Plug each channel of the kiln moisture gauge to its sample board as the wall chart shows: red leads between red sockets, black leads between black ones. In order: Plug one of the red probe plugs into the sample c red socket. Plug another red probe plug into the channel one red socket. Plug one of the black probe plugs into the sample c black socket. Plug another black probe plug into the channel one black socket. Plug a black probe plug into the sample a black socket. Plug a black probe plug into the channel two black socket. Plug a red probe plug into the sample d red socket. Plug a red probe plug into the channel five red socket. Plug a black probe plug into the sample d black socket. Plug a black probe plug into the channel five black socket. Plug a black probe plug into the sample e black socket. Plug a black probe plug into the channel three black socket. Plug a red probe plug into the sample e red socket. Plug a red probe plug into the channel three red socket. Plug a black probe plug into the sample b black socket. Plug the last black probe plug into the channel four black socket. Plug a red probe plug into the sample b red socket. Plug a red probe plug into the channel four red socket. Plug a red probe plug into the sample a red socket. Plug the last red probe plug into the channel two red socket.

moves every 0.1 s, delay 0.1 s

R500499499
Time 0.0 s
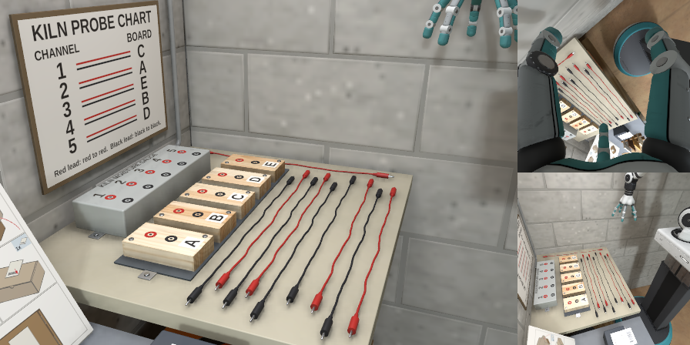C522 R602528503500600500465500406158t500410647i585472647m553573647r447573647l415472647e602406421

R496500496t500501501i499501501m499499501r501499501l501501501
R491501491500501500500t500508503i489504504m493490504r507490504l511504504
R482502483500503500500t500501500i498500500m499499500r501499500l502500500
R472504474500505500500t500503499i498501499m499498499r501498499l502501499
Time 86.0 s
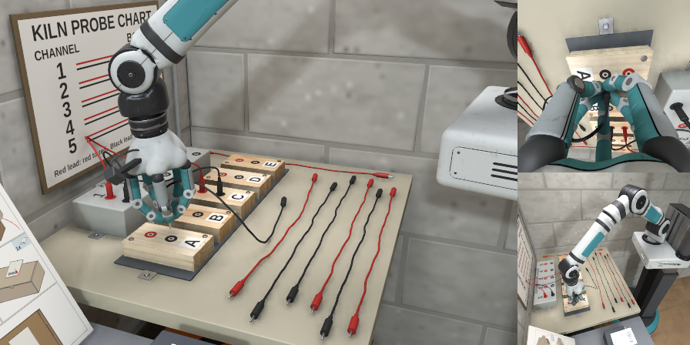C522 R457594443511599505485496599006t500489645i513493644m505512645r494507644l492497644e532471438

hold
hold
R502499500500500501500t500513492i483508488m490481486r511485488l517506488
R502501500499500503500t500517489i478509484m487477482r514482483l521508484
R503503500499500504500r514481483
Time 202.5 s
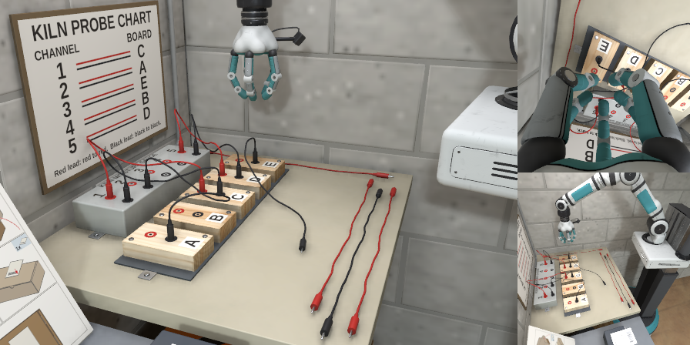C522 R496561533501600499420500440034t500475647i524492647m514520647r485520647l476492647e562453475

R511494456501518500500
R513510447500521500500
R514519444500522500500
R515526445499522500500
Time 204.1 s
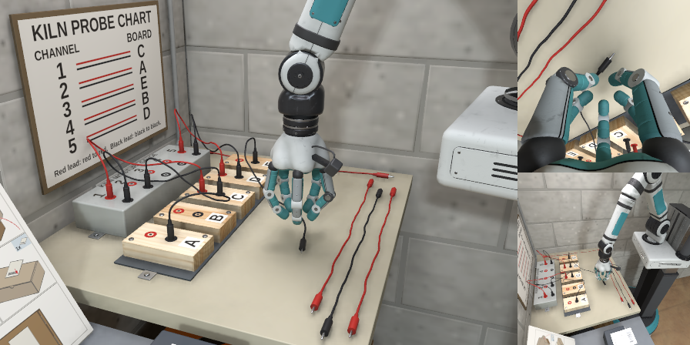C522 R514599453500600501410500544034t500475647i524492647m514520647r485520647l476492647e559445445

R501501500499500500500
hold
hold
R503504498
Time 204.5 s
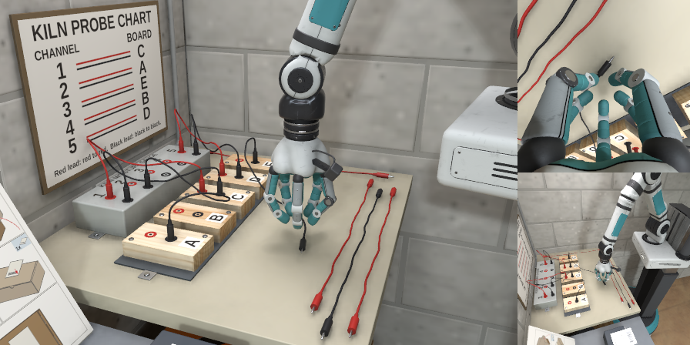C522 R514600453500600500411500545034t500475647i524492647m514520647r485520647l476492647e558446445

R504509496
R504513494500501500500
R504515493
R505515494
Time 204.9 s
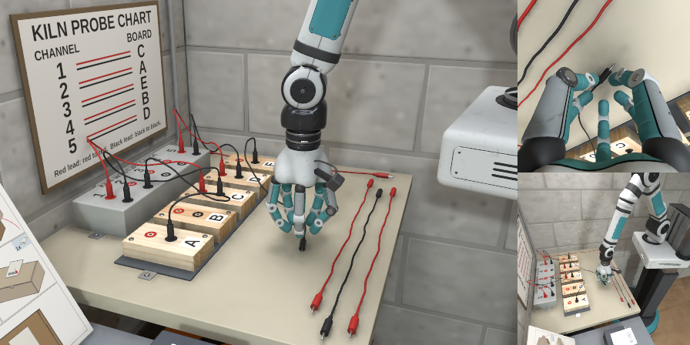C522 R515605451500600500411500546034t500475647i524492647m514520647r485520647l476492647e555448445

R504513496
R502510498
R501508500
R502507500500501500500
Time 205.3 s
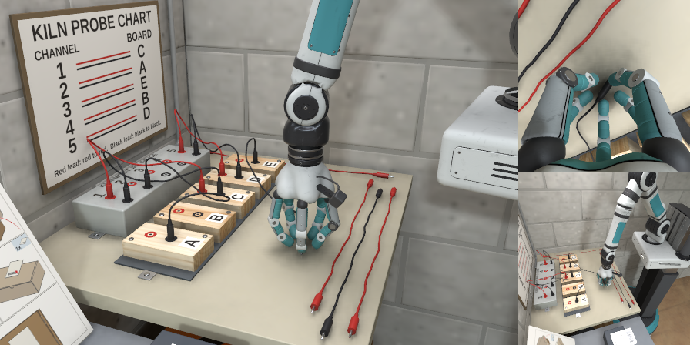C522 R516611449500600500411500546034t500475647i523492646m514520647r485520647l476492647e550452444

R502507501
Ri502500502
R502506502500500500500t500502500m499499500r501499500l502501500
R503506502499500500500t500505500i499501502m497496500r503496500l505502500
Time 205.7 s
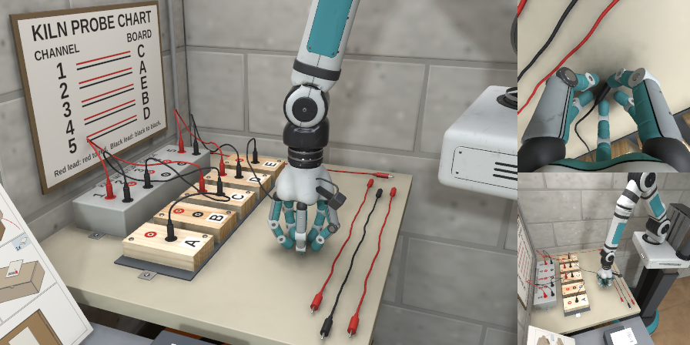C522 R516611449499600499411500546033t500475647i522492644m514520647r485520647l476492647e549452445

R503506503497500500500t500508500i496502503m495493500r505493500l508503500
R503507503496500500500t500508500i494503503r507491500l508502500
R502507503496500501500i492503502m497495500r504495500l506502500
R503508503496500500500t500502500i498501501m499499500r502498499l503501499
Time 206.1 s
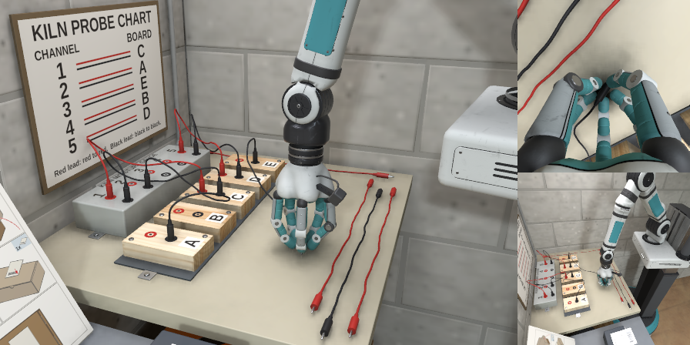C522 R516611449498600492411502546018t500484647i520492647m510513647r489515648l482493648e549452448

R503510502496500500500t500503497i497502497m497496496r505494495l507503495
Rt500507495i489504493m493490492r508488491l514505491
Rt500512492i481507489m489485488r512482487l519508487
Rt500512493i478508488m490486489r511482487l520509487
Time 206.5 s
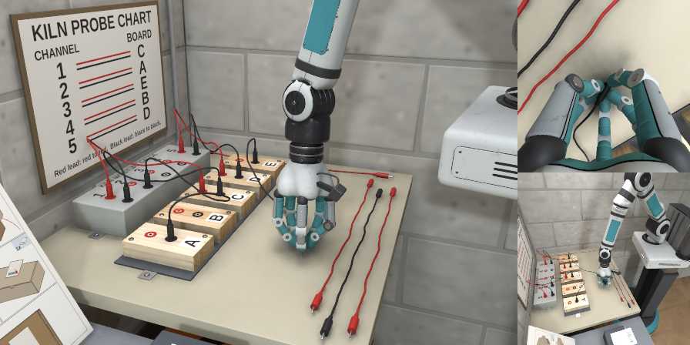C522 R516612449498599487411504546010t500488644i521492645m506509643r493513645l487493645e549453450

hold
Rt500510494i480507490
hold
hold
R502502502503500499500
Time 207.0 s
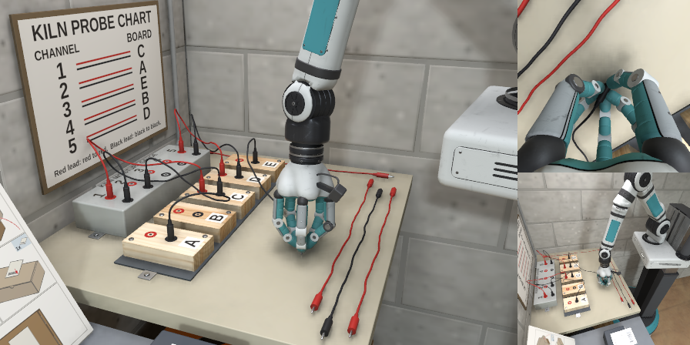C522 R516612449497599487411504546009t500488644i520493644m506509643r494513645l488493645e549453450

R502497504505500499500
R502487506507503499500
R500477508507508499500
R496474510507516498500t500508495i492503496m492489492r507487491l513507491
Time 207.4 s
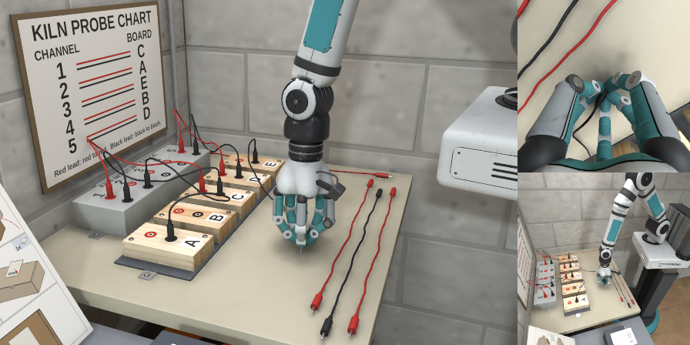C522 R516608451499600493413502550008t500488643i515495643m506509643r494511644l489494644e553449447

R492478510506523498500t500506497i495502497m494492495r505489494l510506493
R488487508503530499500t500507496i493503496m492491493r506488492l512507492
R486495506501534499500t500509495i491504494m490489491r508486490l515508490
R485499506500536500500t500511493i489504493m489487489r509484488l517509488
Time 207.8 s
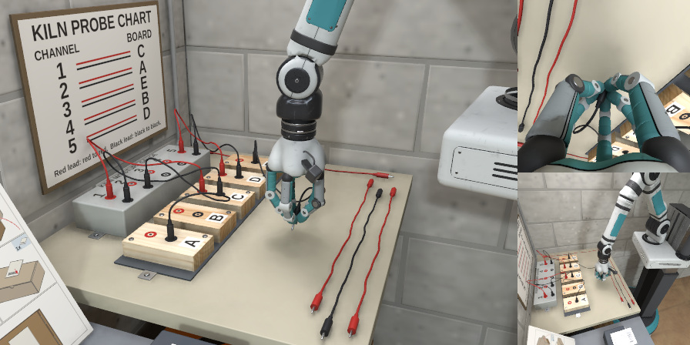C522 R512601454500600500433500574008t500488644i515495643m506509643r494512645l488493645e557447446

R485500505500536500500
R485500505500536500500
R485500505500536500500t500510494
R485500505500536501500
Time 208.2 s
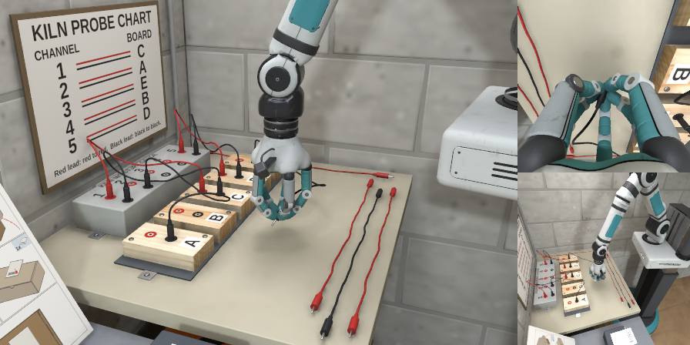C522 R504601457500600500488500599008t500489643i515495643m506509643r494511644l489494644e553450447

R485500505501536501500
R485499505500536500500
R485500505500535500500
R485502506500529500500m488488490r508484489l516509489
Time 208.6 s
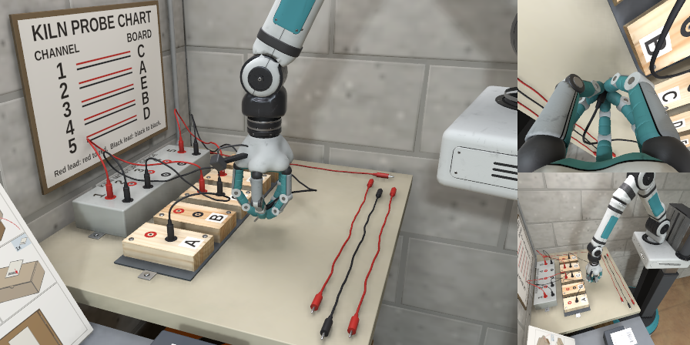C522 R498601459500600500535500594008t500489643i515495643m506509643r494511644l489494644e550452448

R484504506500521501500
R485504506500511501500i486505491m491487490r509484488l517508488
R487503506t500508496i489504494m493489493r508486491l514508491
R490500505t500506497i492503496m494492495r506489493l511506493
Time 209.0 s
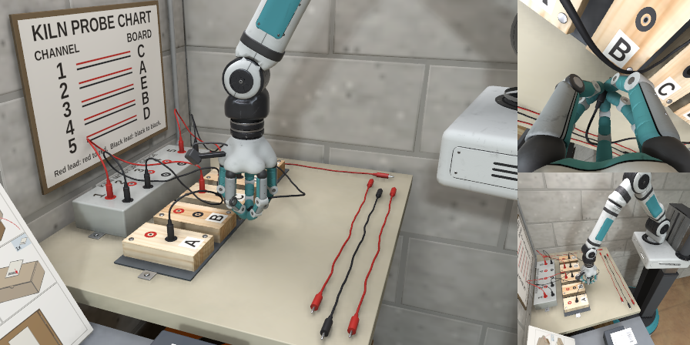C522 R490603461500600500563500577008t500489644i514495643m506509643r494511644l489494644e546455449

R492497504i492503495
R493496503m494491494r506488493l512507493
R492495504t500508495i490504493m493489492r507487491l514507491
R495496503t500507497i495502498m493491494r506489493l511506493
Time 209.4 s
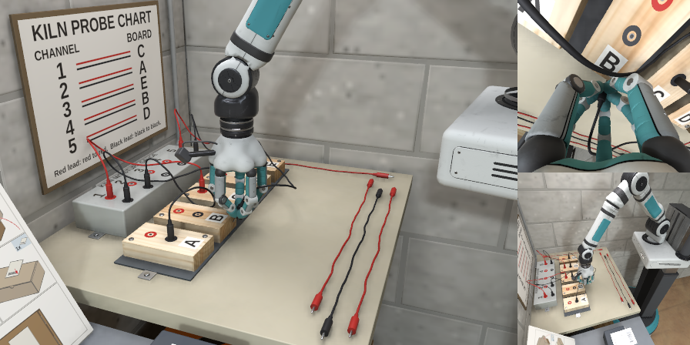C522 R486602463500600500563500577007t500488644i511496641m507508644r494510644l489494645e545457450

R496496502t500508496i495502497m492491493r506489492l512506492
R498494501t500509495i493503496m491489492r508487491l514507491
R500489501t500511493i490504493m489487489r509485489l517507488
R500479501t500512493i489504493m489486489r510484489l518508488
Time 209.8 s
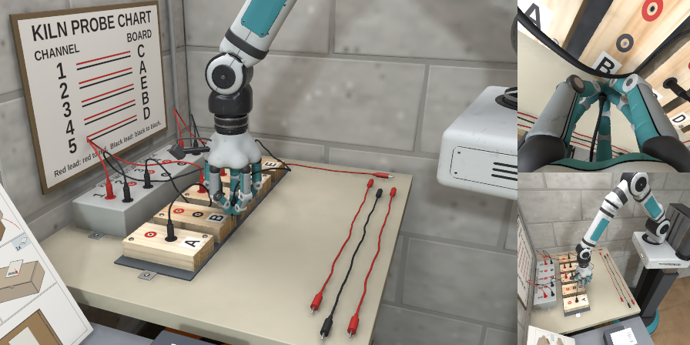C522 R484600464500600500563500577007t500488645i511496642m507508644r495510644l489495644e546456450

R500469502
R500457502500498500500t500510494i492503495m490489491r507487491l514507490
R498448503500497499500t500508496i495502498m492492494r506489493l512506493
R494448506500494499500t500509495i493503496m491490492r507487491l514506491
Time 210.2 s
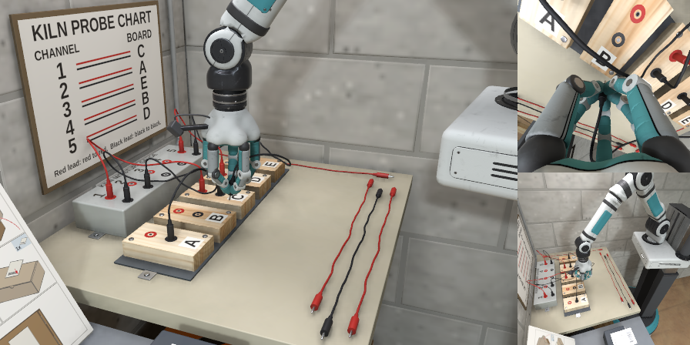C522 R483588465500600500562500578007t500488645i510496641m508508644r495510644l489495645e552451449

R490455511500490499500t500511494i491504494m489488490r508486490l516507489
R481470520499482498500t500513492i488504492m488486488r510484488l518508487
R472485529499475497500t500511494i492503495m490488491r508486491l515507490
R467495534500470496500t500512493i490504494m488487489r509484489l517507488
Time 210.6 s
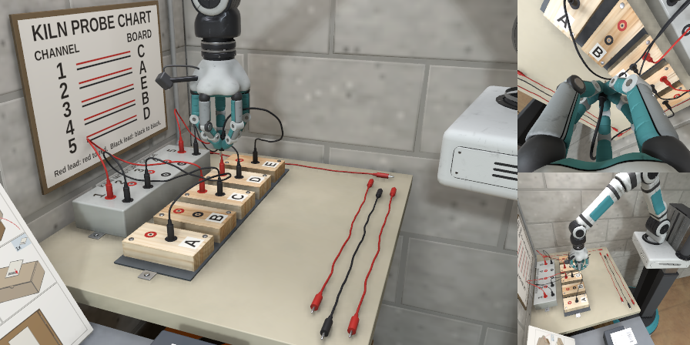C522 R478569470501600500548500588007t500488645i510496642m508508644r495510644l489495645e557447449

R465499535501467496500t500513492i489504493m488486488r510484488l518507487
R465500536501467497500
R465499536501467497500
R466500535502467497500
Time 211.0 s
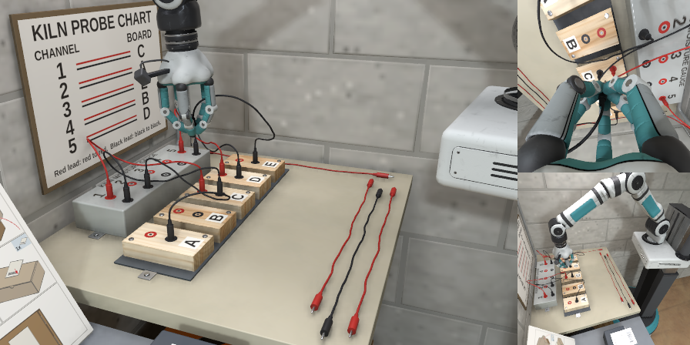C522 R460568487507600502496498600006t500488645i510496642m508507644r495510645l489495645e542463458

R468503533502469498500
R475514526502475499500
R484526517502483499500
R492535509501491500500
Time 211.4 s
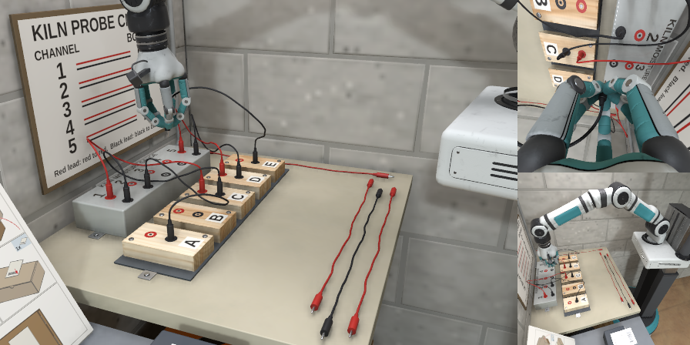C522 R448573500509599508456497590006t500488645i510496642m508507644r495510645l489495645e532479463

R497537504501496501500
R500528502
R501516500t500511494i492503495m489488491r508486490l516507490
R502507500t500509495i494503496m491490492r507488491l514506491
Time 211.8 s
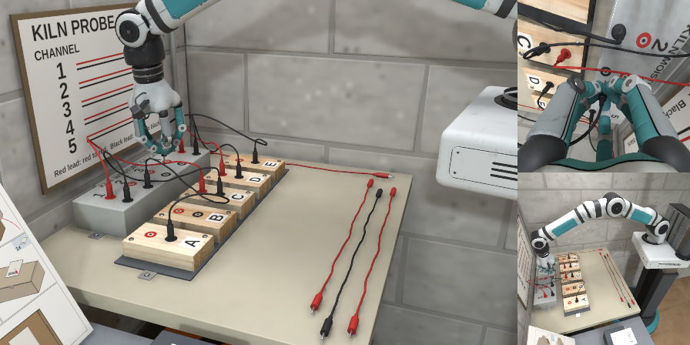C522 R446586502509599510450496587006t500488645i510496642m508507644r495510645l489495645e530485464

Ri495502497m491491493r506488492l513506492
Ri494502497
hold
hold
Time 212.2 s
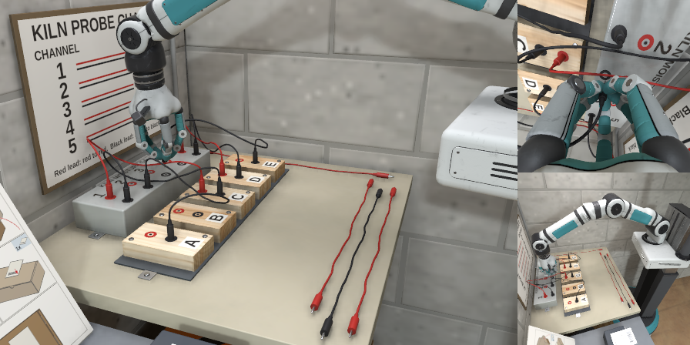C522 R446588502508599510451496587007t500488645i511496642m508508645r495510645l489495645e529485464

hold
hold
hold
Rt500511494i492503495m490489491r508486491l515507490
R501500500500500499500t500517489i484506488m485482483r513480483l523509482
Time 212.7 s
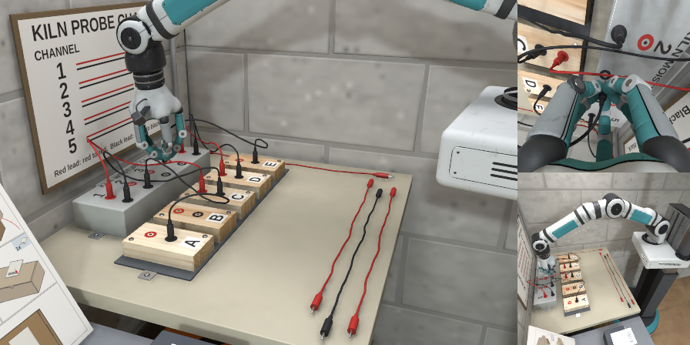C522 R446588502508599510451496587007t500488645i511496642m508508645r495510645l489495645e529485464

R501502500t500518488i482506487m484481482r514478482l525510481
R501504500500500499500r514478481
R502505500501500498500m484481482
R502505499
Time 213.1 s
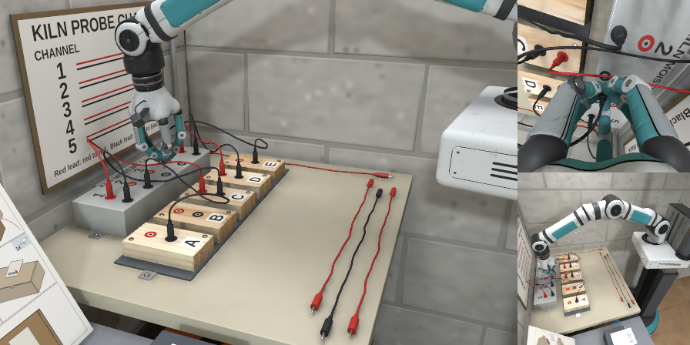C522 R446589502510599510451496587006t500489645i510496642m508507644r495510645l490495645e529487464

R501504499501500499500
R501504500
R502505500
R502505500
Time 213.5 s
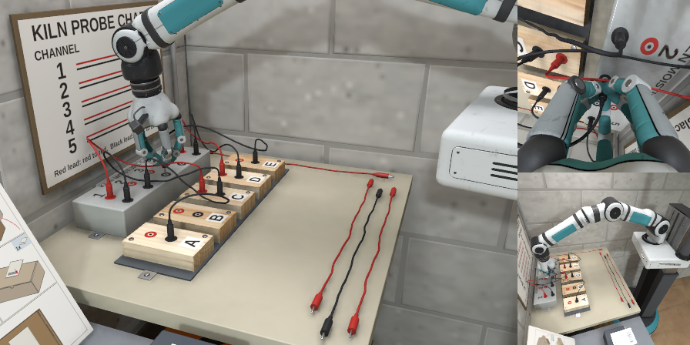C522 R446591501512599511451496587006t500489645i510496642m508507644r495510645l490495645e527490463

R501504500
R501504500t500519487i481507486m483479480r514477480l526510479
R501506500t500521485i478508483m481477476r516474476l529511476
R501507500t500523483i476509480m479474473r517472472l531512472
